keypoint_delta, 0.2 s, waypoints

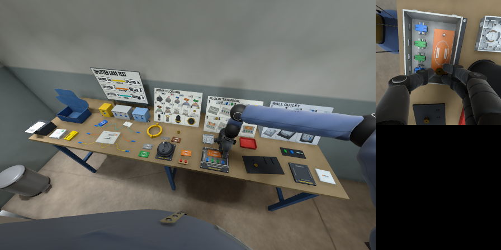R 239 779 446, -1 100 0, 15 0 99, 17, tips 0 -21 177, 15 19 178, -15 19 178. Base. Camera 850, 0 74 67, 100 0 0

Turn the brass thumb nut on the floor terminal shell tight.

R500497500501501508499501491t500505500i500496500m500495500 B500500500
